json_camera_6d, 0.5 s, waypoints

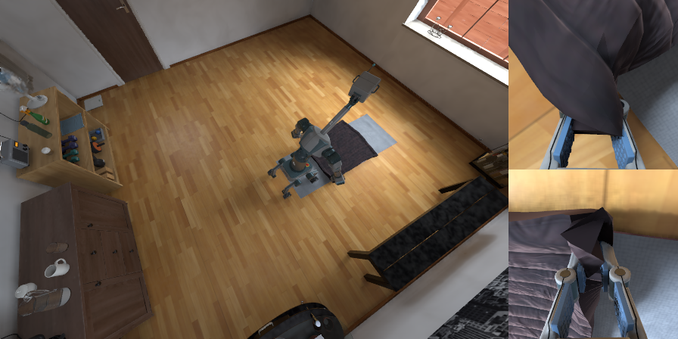R 1051 141 2283, 20 31 93, -81 58 -2, 12. L 747 -375 2531, 22 42 88, -20 90 -38, 9. Base. Camera 2246, -3 -41 -91
{"right": {"position": [1.051, 0.141, 2.283], "rotation": [0.547, 0.754, -0.363, -0.814, 0.581, -0.019], "gripper": 0.012}, "left": {"position": [0.747, -0.375, 2.531], "rotation": [0.955, 0.090, -0.282, -0.197, 0.905, -0.378], "gripper": 0.009}, "base": [0.000, 0.000, 0.000]}

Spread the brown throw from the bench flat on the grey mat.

{"right": {"position": [1.040, 0.158, 2.303], "rotation": [0.548, 0.754, -0.363, -0.814, 0.580, -0.023], "gripper": 0.006}, "left": {"position": [0.740, -0.363, 2.548], "rotation": [0.960, 0.094, -0.265, -0.197, 0.896, -0.397], "gripper": 0.005}, "base": [0.000, 0.000, 0.000]}
